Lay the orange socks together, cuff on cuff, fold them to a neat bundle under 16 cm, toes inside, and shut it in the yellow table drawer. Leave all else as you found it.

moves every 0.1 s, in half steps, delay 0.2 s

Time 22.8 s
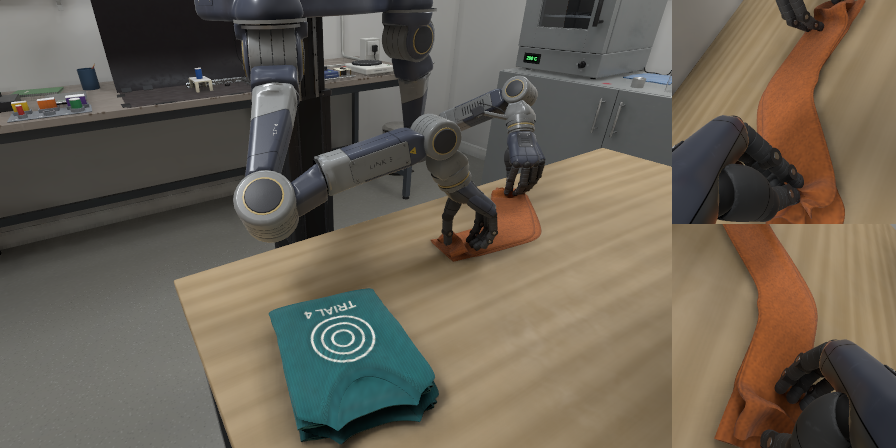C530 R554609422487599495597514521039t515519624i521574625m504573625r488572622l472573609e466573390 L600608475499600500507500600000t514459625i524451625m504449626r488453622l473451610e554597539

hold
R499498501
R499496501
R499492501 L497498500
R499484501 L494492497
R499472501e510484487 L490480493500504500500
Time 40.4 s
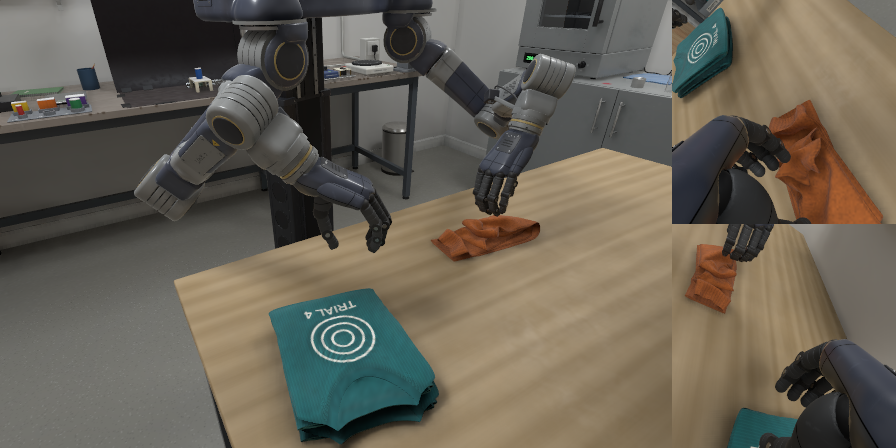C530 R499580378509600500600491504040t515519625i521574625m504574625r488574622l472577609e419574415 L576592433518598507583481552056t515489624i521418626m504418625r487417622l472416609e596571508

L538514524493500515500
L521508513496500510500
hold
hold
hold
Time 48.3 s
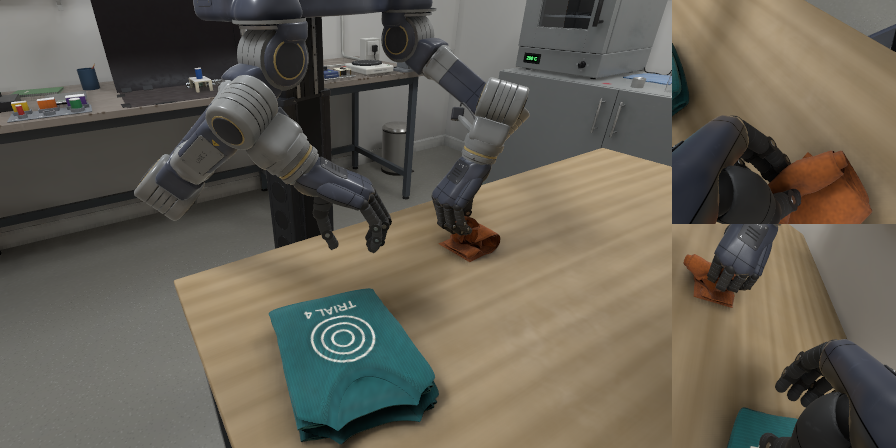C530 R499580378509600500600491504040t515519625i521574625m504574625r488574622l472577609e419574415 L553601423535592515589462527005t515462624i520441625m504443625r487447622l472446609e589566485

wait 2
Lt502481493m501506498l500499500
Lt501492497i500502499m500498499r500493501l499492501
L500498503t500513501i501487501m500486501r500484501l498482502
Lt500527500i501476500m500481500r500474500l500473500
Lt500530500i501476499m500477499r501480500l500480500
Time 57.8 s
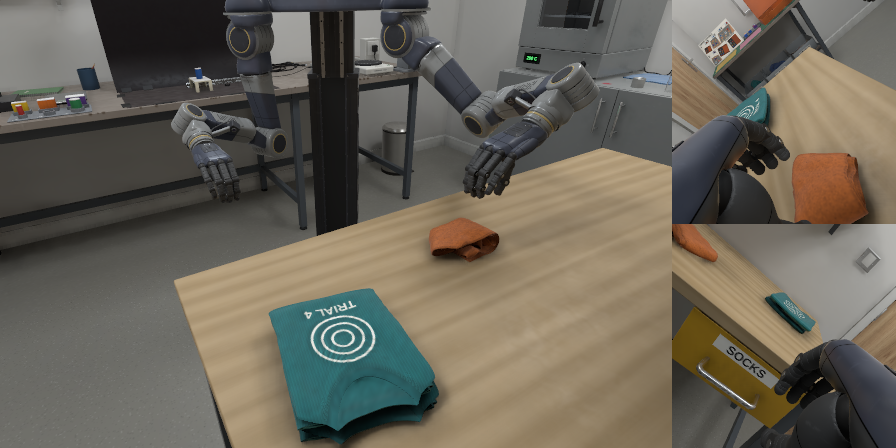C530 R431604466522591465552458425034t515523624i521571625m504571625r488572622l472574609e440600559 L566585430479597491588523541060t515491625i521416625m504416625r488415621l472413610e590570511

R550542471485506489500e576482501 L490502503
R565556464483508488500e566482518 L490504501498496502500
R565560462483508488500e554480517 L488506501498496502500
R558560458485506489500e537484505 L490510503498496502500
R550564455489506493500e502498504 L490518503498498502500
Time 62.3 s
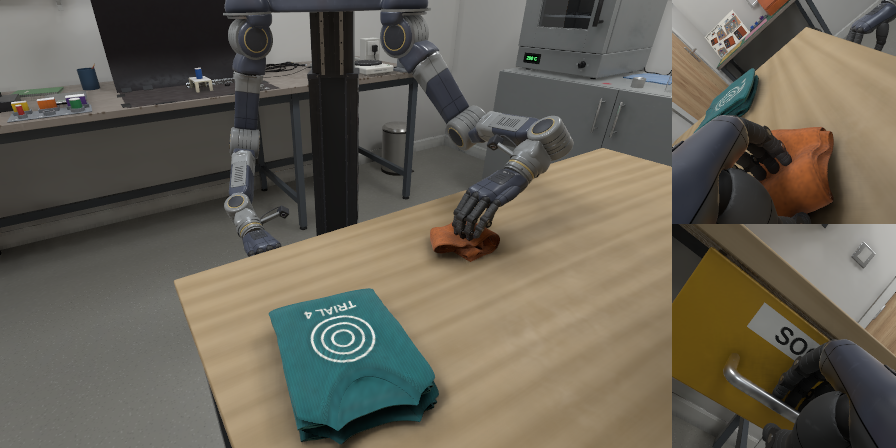C530 R460644436530579447538439431021t515528624i521565625m504563625r488563622l472566609e422599554 L562608429477597488585526545046t516484624i521423625m504423625r488423621l472419609e582581517

Ri500495500m500495500r500499499l500496500 Lm500505500r500505500l500505500
Rt500504500i500495500m500495500r500500499l500496500 Lt500496500i500504500m500505500r500505500l500505500
Rt499504500i500495500m500497500l500496500 Lt500496500i500504500m500505500r500505500l500505500
Rt499504500i500495500m500500499l500496500 Lt500496500i500504500m500505500r500505500l500505500
Rt500504500i500500499m500501499l500501500 Lt500496500i500505500m500505500r500505500l500505500
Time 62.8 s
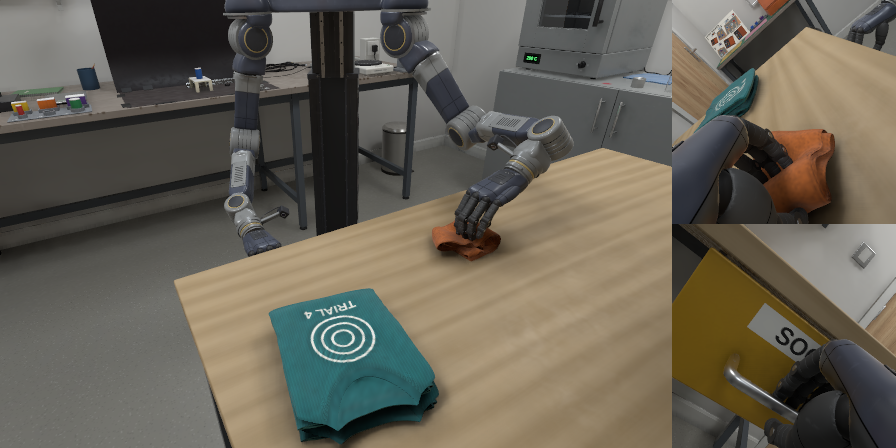C530 R460644436530579447538439431009t515533624i521557626m504557626r487561622l472558609e422599554 L562608429477597488585526545034t515479624i521429625m504430625r488431621l472428609e582581517

Rt500504500i500500499 Lt500496500i500505500m500506500r500505500l500505500
Rt500504500 Lt500495500i500505500m500506500r500505500l500505500
Rt500504500 Lt500495500i500506500m500506499r500505500l501505500
Rt500504500 Lt500495500i500506500m500507499r500505500l501505500
Rt500503499i500498500 Lt500494500i500507500m500507499r500505500l500505500
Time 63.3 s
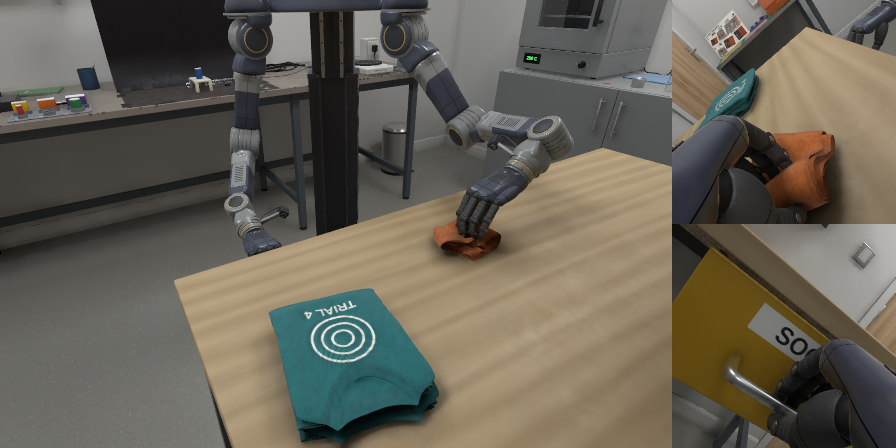C530 R460644436530579447538439431005t515539624i521558625m504558625r487561622l472559609e422599554 L562608429477597488585526545025t515475625i521435626m504435626r488439622l472436609e582581517

Rt501510496i499494498m500497499r500498499 Lt500493499i500508499m500506499r500506500l500505500
Rt502517492i499490496m501494497r501497499l500499500 Lt500495499i500509499m500507499r500506500l500505500
Rt502519491i499489495r501496499 Lt500497499i500509499m500507499r500506499l500505500
Rm500494498 Li499503499m501507499r500507499l500505500
Rt502517493m500495498r500497499l500498500 Lm501507499r500507499l500505500
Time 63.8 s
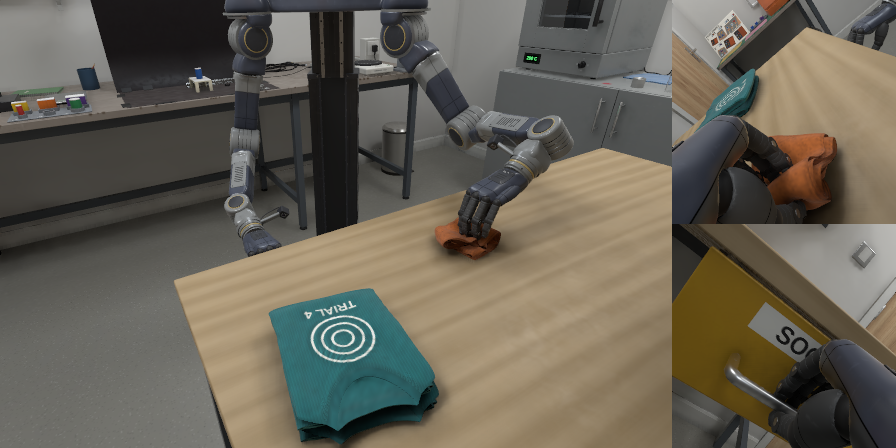C530 R460644436530579447538439431001t515541623i521556625m504557625r488560622l472559609e422599554 L562608429477597488585526545019t515474625i522440627m503441626r487445622l472443609e582581517

Rr500497499 Lm501507499l500505500
Ri500491497 Lt500490498i500508498m500503498r500502499l500502500
Lt501481496i500512497m500505497
Lt502474493i499516495m500507496
Lt501475492
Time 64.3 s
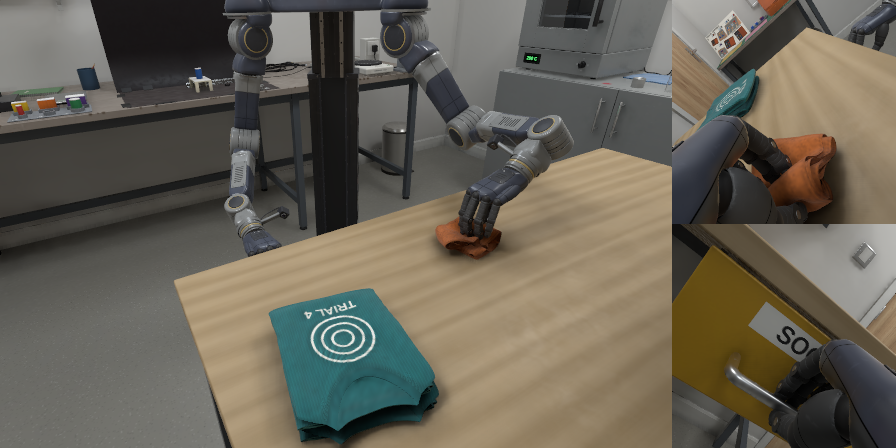C530 R460644436530579447539439431000t515541623i521556625m504556625r488560622l472559609e422599554 L562608429477597488585526545017t516475625i521442626m504444627r487450622l472449609e582581517

Lt501476492i499516494m501509496r501503500l500501500
Ll500502500
Li499517494r501504499
Rm500497498l501498499 Lm500510496
Lt502476492
R495496509 L498496502i499517494
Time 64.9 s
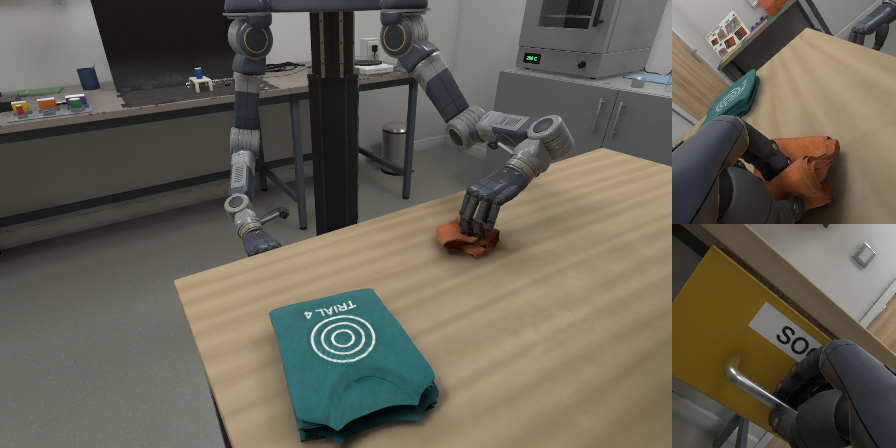C530 R460644436530579447539439431000t515541623i521556625m504556625r488560622l473559609e422599554 L562608429477596488585526545011t516470624i521443627m504444626r487450623l472451609e582581517

R492496517 L500486504
R483494532498500498500 L496468504t502475492m501510496
R476492546 L490452505500502500500i497517494
R471490557e647496526 L470442505
R468490561500500498500e629484508 L450440507t502474491
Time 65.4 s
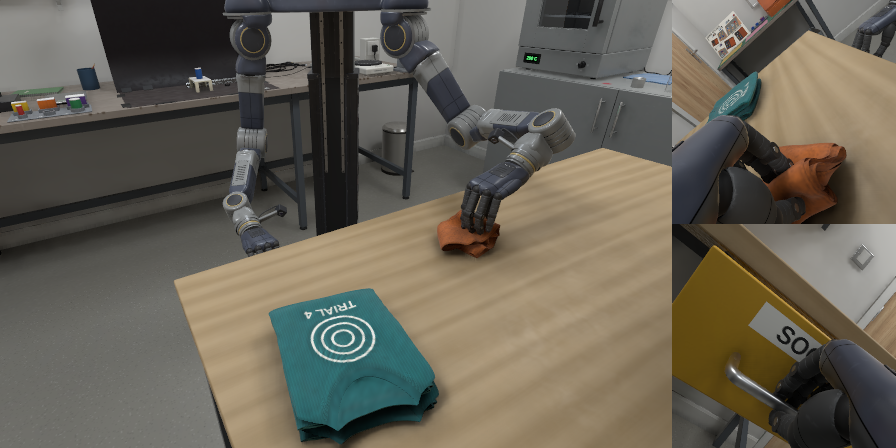C530 R456645442530579446539438432000t515541623i521556625m504556624r488560622l473559609e435601560 L561602429477597488586526545010t516471625i522445627m503446627r487450622l472451609e583579516

R464492570r500497499l500499500e593480503 L432442508t502473491i499517493m501510496
R463494572e566482502 L417446512
R463494572 L407454513500498500500i500517493e491502489
R465494572 L407464513502496500500m502510495
R464494570 L405478511500494500500
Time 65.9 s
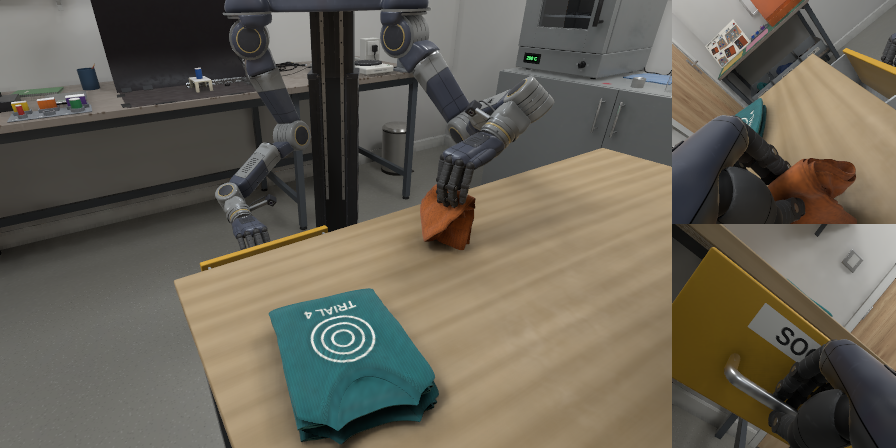C530 R447644459530578446538438432000t515541624i521555625m504556624r487559622l473558609e461596562 L542588431477597488586525545010t515471625i520446627m503446627r487451622l472451609e582579514

R466494567 L401490513500494500500
R466494565 L399496514500492500500
R466494567 L399498514500492500500
R468492565 L403496513500492500500
R469492559 L409498513500492500500e476500480
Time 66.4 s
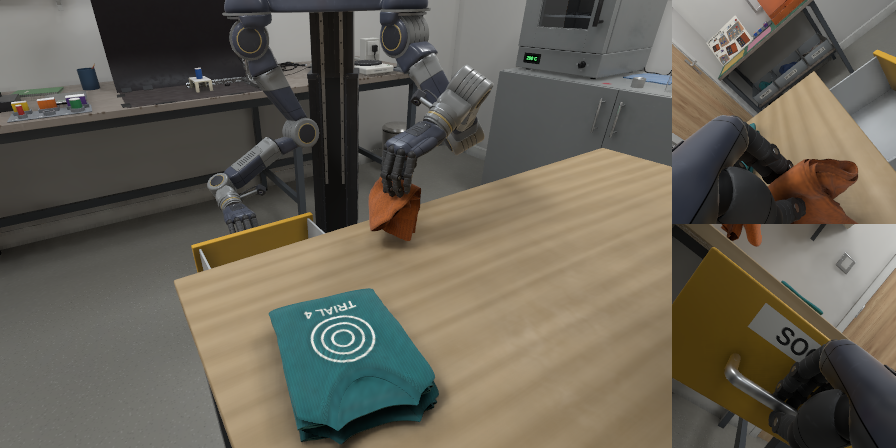C530 R437644477530579446538438431000t515541623i521555625m504556624r487559622l472558609e466594562 L516585433479597488583524551010t516471625i522446627m504446627r487451622l472451609e574582511

R478494546 L429498509500494500500
R485494534 L454498506498496500500
R494494519 L478498506
L494498505
hold
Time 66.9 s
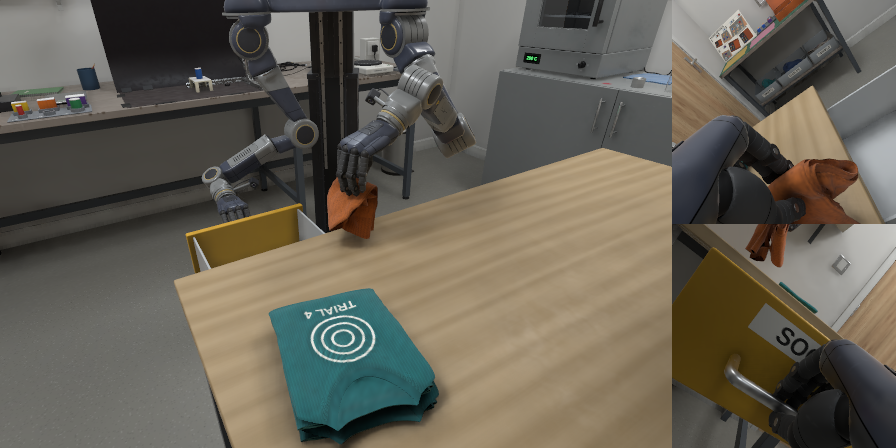C530 R431644487530579446538438431000t515540624i521555625m504556624r487559622l472558609e466594561 L499585435480597487580524555010t516471625i522446627m504446627r487451622l472451609e570583507

hold
hold
hold
L504500504
L506500503
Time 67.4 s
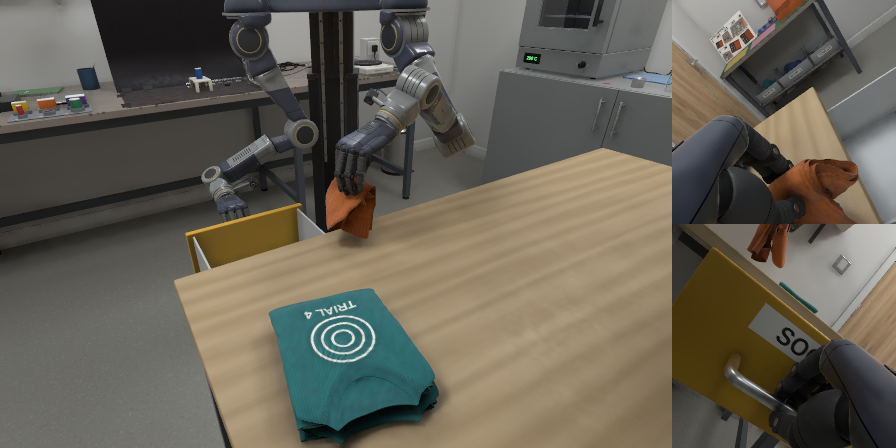C530 R431644487530579446538438431000t515540624i521555625m504556624r487559622l472558609e466594561 L499585435480597487580524554010t516471625i522446627m504446627r487451622l472451609e570583507

Rt504518493m500497499r500496498
hold
hold
hold
hold
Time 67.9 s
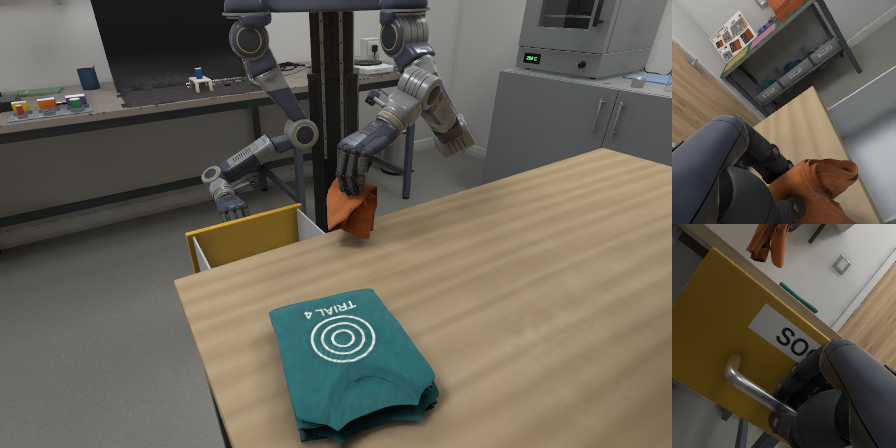C530 R431644487530579446538438431000t515540624i521555625m504556625r487559621l472558609e466594561 L500585435480597487580524554010t516471625i522446627m504446627r487451622l472451609e570583507

hold
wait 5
L486498503
L466500505
L441504510502498498500
L419508510
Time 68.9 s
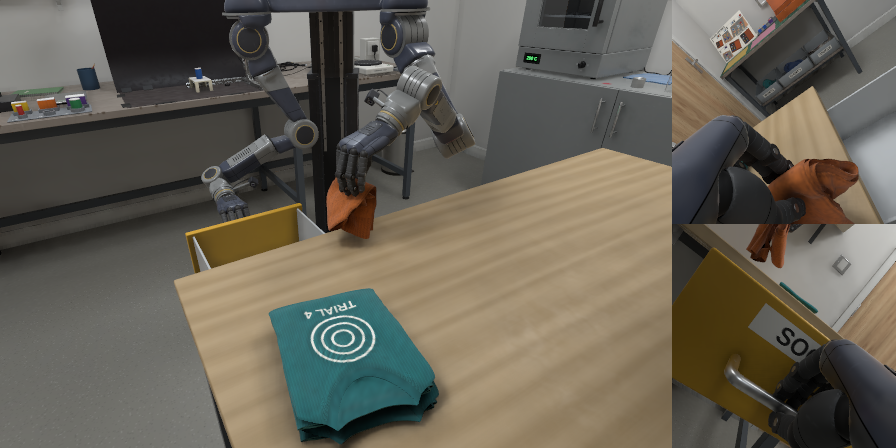C530 R431644487530579446538438431000t515540624i521555625m504556625r487559621l472558609e466594561 L497585435480597487580524554010t516471625i522446627m504446627r487451622l472451609e568583506

L403508511
L399508514500500498500e458486462
L399508514e454482460
L399508512500500500500e446482463
L399512512500500500500e441484467
